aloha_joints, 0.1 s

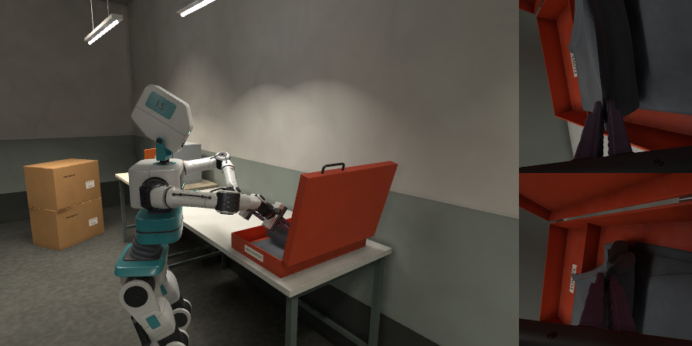R joints 91 28 -106 92 -138 48 156, 667 -64 935, 73 21 -65, -59 -30 -75, 6. L joints 100 19 -116 108 -136 83 33, 574 112 933, 73 22 -65, -58 -30 -75, 7. Torso joints 357. Base. Camera 267 -1528 1512, 15 97 -19, 99 -15 1
[1.750, 0.337, -2.033, 1.880, -2.370, 1.443, 0.581, 0.05, 1.595, 0.489, -1.851, 1.606, -2.410, 0.838, 2.716, 0.05, 0.357, 0.000, 0.000, 0.000]

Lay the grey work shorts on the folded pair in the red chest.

[1.737, 0.328, -2.028, 1.895, -2.364, 1.456, 0.600, 0.05, 1.586, 0.512, -1.855, 1.643, -2.415, 0.855, 2.720, 0.03, 0.357, 0.000, 0.000, 0.000]
